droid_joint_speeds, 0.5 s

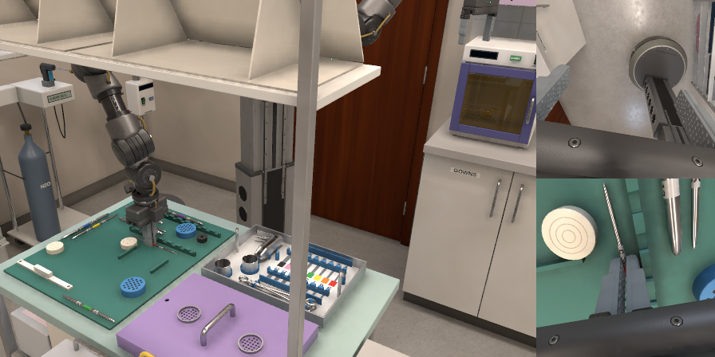R joints 60 93 -118 109 -34 -14 73, 191 -587 20, 0 0 -100, -42 91 0, 4. L joints -12 140 26 114 -72 46 139, 399 412 511, 0 0 -100, 0 -100 0, 110. Torso joints 929. Base. Camera 1314 -957 760, -75 50 -43, 55 83 1

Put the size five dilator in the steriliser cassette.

[0.06, 0.13, 0.13, 0.13, -0.21, 0.00, 0.01, 1.00, 0.01, -0.01, 0.00, 0.00, 0.00, 0.00, 0.00, 0.00, 0.000, 0.000, 0.000, 0.000]
